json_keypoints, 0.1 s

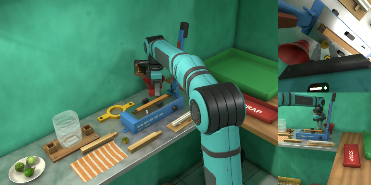R 570 -530 929, 0 0 -100, -44 90 0, 25. Camera 29 486 1656, 45 -72 -53, -87 -49 -7
{"arm": {"points": [570.6, -530.3, 1049.3, 580.3, -550.7, 929.3, 560.2, -510.1, 929.3]}}

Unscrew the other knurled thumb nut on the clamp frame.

{"arm": {"points": [570.6, -530.6, 1048.6, 578.3, -559.6, 928.6, 561.8, -501.5, 928.7]}}
